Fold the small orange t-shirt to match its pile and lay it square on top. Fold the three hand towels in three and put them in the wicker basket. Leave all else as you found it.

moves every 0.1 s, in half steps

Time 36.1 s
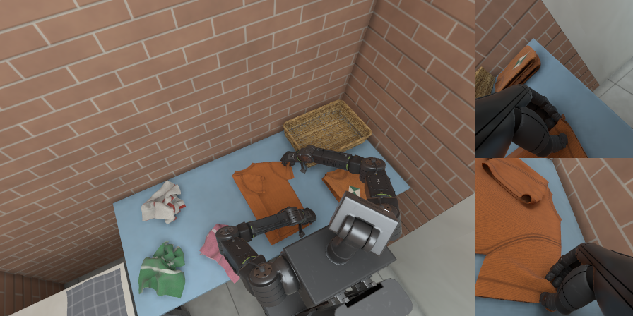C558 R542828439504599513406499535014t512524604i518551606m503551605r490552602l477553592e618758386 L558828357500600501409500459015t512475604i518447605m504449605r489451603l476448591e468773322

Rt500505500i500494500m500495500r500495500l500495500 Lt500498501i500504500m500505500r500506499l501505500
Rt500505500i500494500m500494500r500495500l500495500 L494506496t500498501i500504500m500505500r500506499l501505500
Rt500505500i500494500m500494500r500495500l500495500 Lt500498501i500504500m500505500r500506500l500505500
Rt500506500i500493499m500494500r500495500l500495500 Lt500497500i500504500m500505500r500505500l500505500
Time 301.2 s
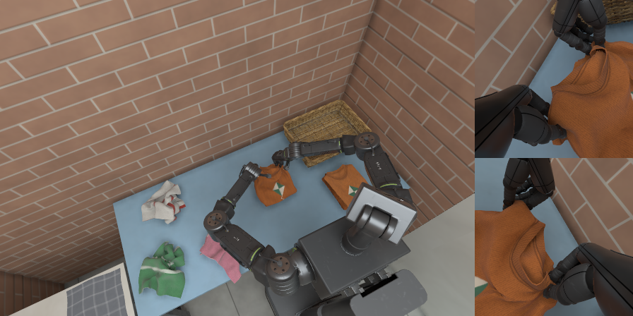C558 R528808427510599493421512560000t511533605i518543606m501543606r490538602l476540592e612735401 L498808412500599487498487401000t514467606i519455606m502461606r490462602l477460592e461750329

R521424455505500506500t506531485 L519424456509500500500t502467484
R525424449505500506500 L522424448509500500500i497519491m502509495
R526428443505500506500 L525426444509500500500
R529432440503500507500t505531485 L527430441508500498500t502468484
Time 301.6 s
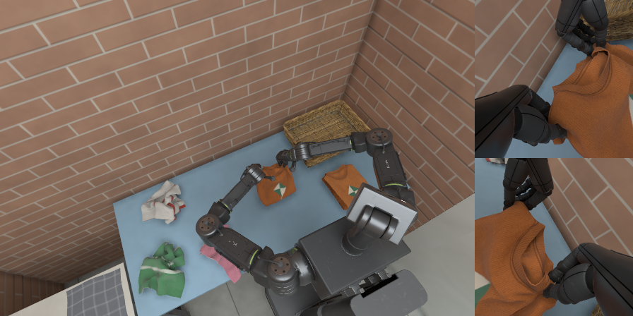C558 R532795419505600497421506561000t511533605i518544606m501542607r490538602l476540592e621729401 L501795404499600493498493400000t514467606i519454607m503460606r490462602l477460592e454745324

R529436435503500507500e546470494 L529434435508502498500
R530438433503500507500e543468493 L530436433508502498500i497520491
R530438433505500506500 L530436433509500500500e476466476
R531438435504500505500 L529436435506500499500e477448484
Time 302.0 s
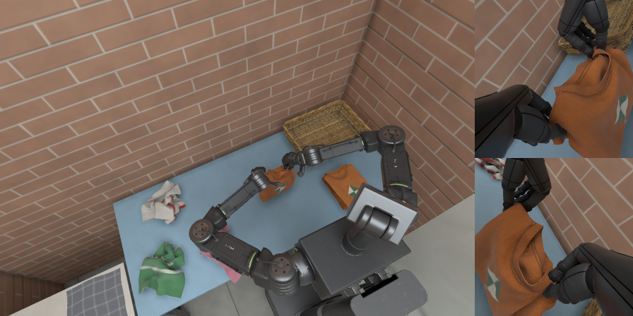C558 R537784408501600500421501561000t511533605i518544606m501542607r490538602l476540592e629724400 L506784394500600499498499400000t514466606i519453607m503461606r490462602l477460592e450742318

R529440440504500505500 L527440441506500499500e480432490
R525444446502500504500 L525444449504500500500e481424493
R520454458502500504500 L518454458e488428497
R514464469 L514464469502500499500e493436499
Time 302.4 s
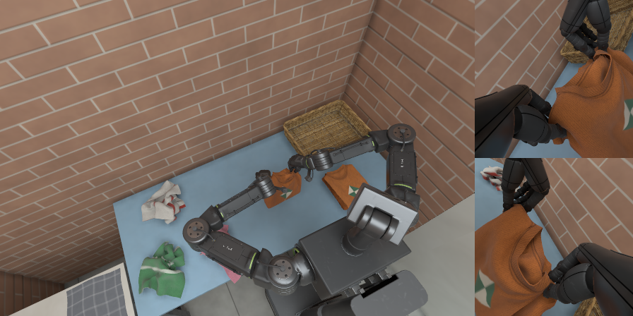C558 R541774399498600502421497561000t511533605i518544606m501542607r490538602l476540592e635720399 L510774385500600503498503400000t514466606i519453607m503461606r490462602l477460592e447731317

R509480481 L509478481
hold
hold
hold
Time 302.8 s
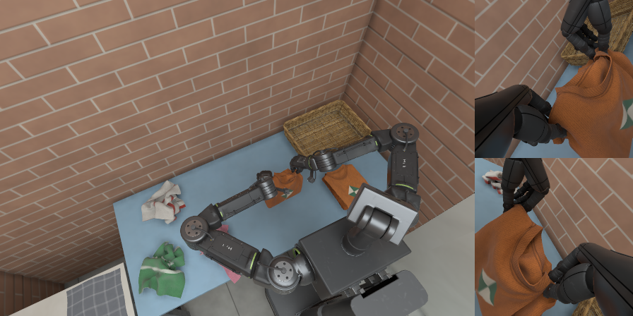C558 R542771397497600502421496561000t511533605i518544606m501542607r490538602l476540592e636719398 L511771383501600503498503400000t514466606i519453607m503461606r490462602l477460592e446726316

hold
hold
hold
hold
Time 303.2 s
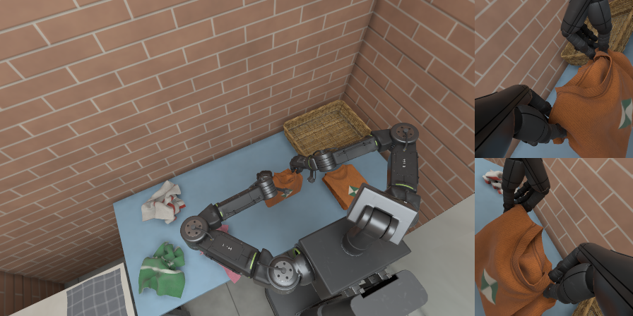C558 R542771397497600502421497561000t511533605i518544606m501542607r490538602l476540592e636719398 L511771383501600503498503400000t514466606i519453607m503461606r490462602l477460592e446726316

B500500499
B497498492
B492496478
B486493461
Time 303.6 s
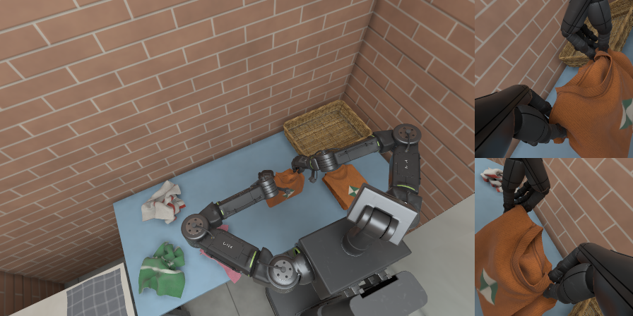C558 R545771397498600502423497563000t511533605i518544606m501542607r490538602l476540592e640719395 L514771384501600503495503400000t514466606i519453607m503461606r490462602l477460592e448726319

L508498494501500502500 B481490447
B478488437
B475488431
B474488429
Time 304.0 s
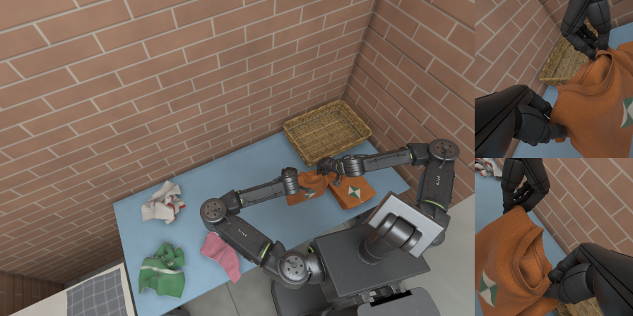C558 R574771393498600503435497576000t510533605i518544606m501542607r490538602l476540592e666719375 L540771385501600503477503403000t515466606i519453607m503461606r490462602l477460592e463726333

B475488431
R496500497 L496502497 B478489437
B482490447
B486493461
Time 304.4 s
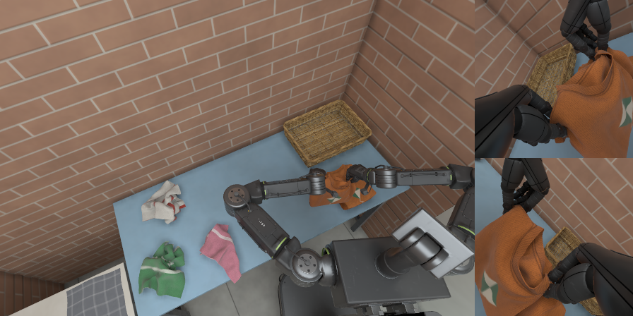C558 R601771383498600503450496587000t510533605i518544606m501543607r490538602l476540592e688719349 L567771382501600503460503408000t515466606i519453607m503461606r490462602l477460592e482726345

B492496477
hold
hold
hold
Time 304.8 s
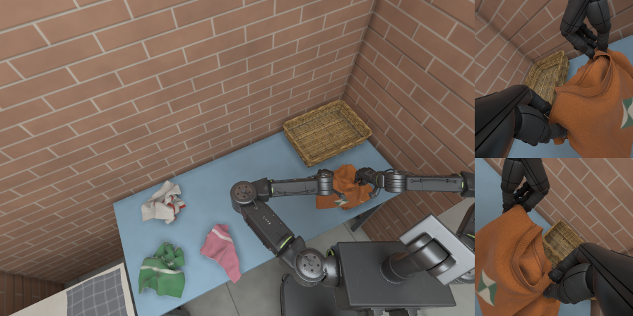C558 R607771381498600503454497589000t510533605i518544606m501543607r490538602l476540592e692719343 L572771381501600503456503410000t515466606i519453607m503462606r490462602l477460592e486726347

hold
hold
hold
hold
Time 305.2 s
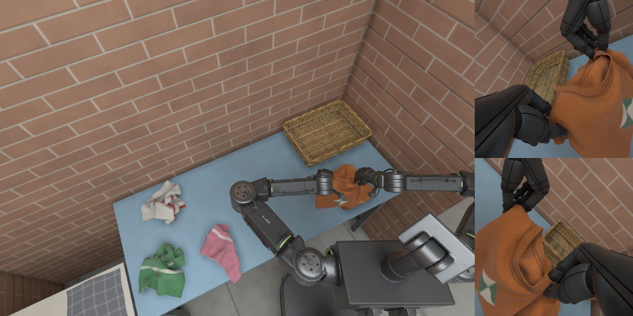C558 R607771381498600503454497589000t510533605i518544606m501543607r490538602l476540592e692719343 L572771380501600503456503410000t515466606i519453607m503462606r490462602l477460592e486726347

hold
hold
hold
hold
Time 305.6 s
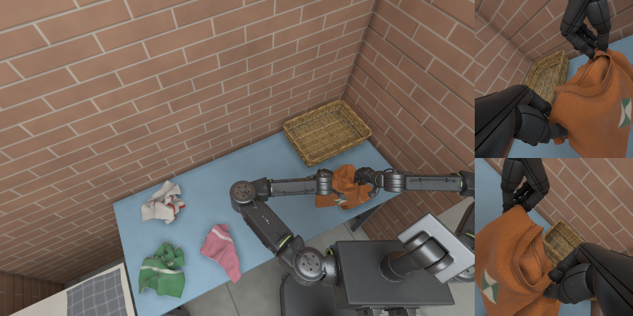C558 R606771381498600503454497589000t510533605i518544606m501543607r490538602l476540592e692719343 L572771381502600503456503410000t515466606i519453607m503462606r490462602l477460592e486726347

hold
hold
hold
hold
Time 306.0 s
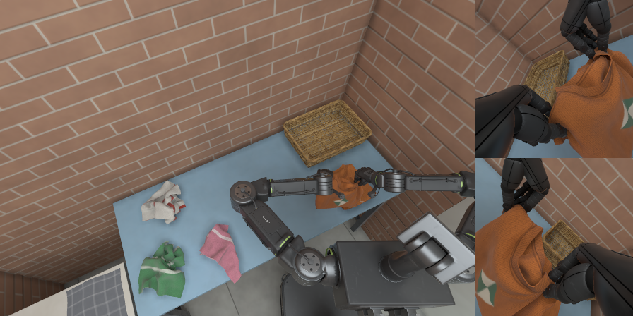C558 R607771381498600503454497589000t510533605i518544606m501543607r490538602l476540592e692719343 L572771381502600503456503410000t515466606i519453607m503462606r490462602l477460592e486726347

hold
hold
hold
R512500503500498500500 L514500493500496500500e515488513
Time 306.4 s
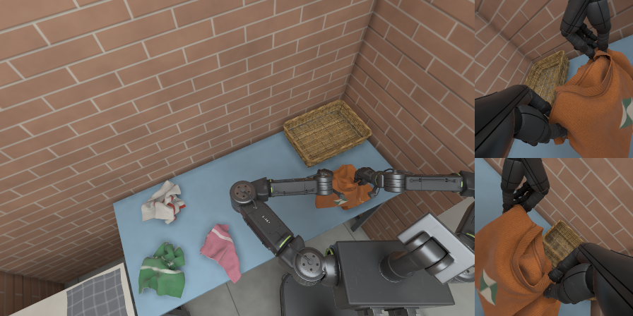C558 R607771381498600503454497589000t510533605i518544606m501543607r490538602l476540592e692719343 L572771381502600503456503410000t515466606i519453607m503462606r490462602l477460592e486726347

R527500510501494502500 L531500490502494499500e534474526
R545502516503490501500 L554500483502488499500e557458542
R561502522504486503500 L570502480504484498500e581448550
R568502523505484502500 L580502478504482498500e600440553
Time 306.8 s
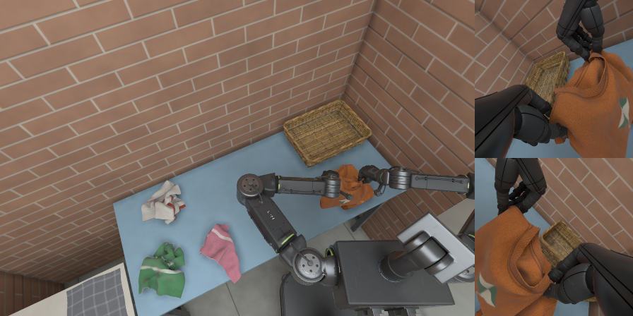C558 R613771383498600504449496586000t510533605i518544606m501543607r490538602l476540592e697719337 L579771379502600504462504408000t515466606i519453607m503462606r490462602l477460592e494721353

R570500522505484502500 L579502480506482499500e606440547
R567500520506482504500 L578500483506482499500e609438539
R566500518504482505500 L575500485505482497500e613436529
R565502516504480505500 L571500487505480497500e613442520
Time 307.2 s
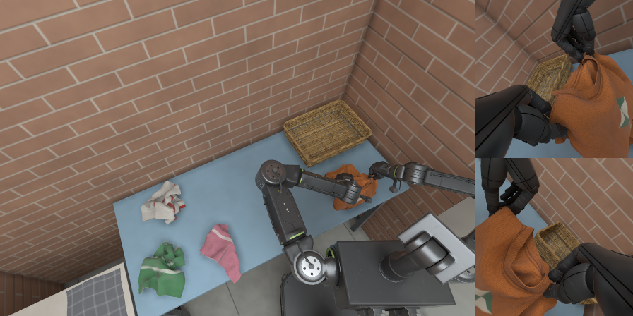C558 R625771387495600506440492580000t510533605i518544606m501543607r490538602l476540592e704719327 L593771376502600507472507404000t515466606i519453607m503462606r490462602l477460592e512711360

R564502514506480504500 L567502488508480498500e610450513
R560510510506480504500 L562510491508482498500e605462506
R553520504506482504500 L554520492508484498500e596472501
R541524498506486504500 L544526495505488497500e579482498
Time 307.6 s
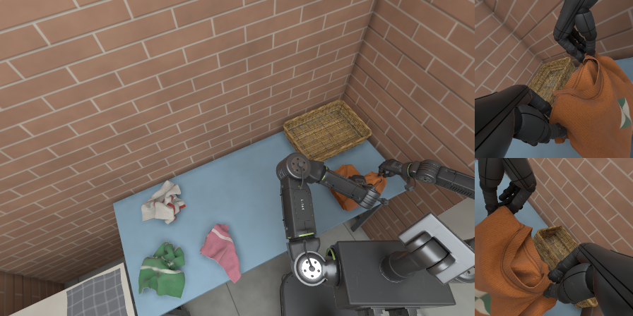C558 R635772390492599508432488572000t511533605i518544606m501543607r490538602l476540592e709720319 L605773375502599511483511402000t515466606i519453607m503462606r490462602l477460592e531704362

R531524496504488503500 L531524496505490497500e560488496
R518516496 L516516497
hold
hold
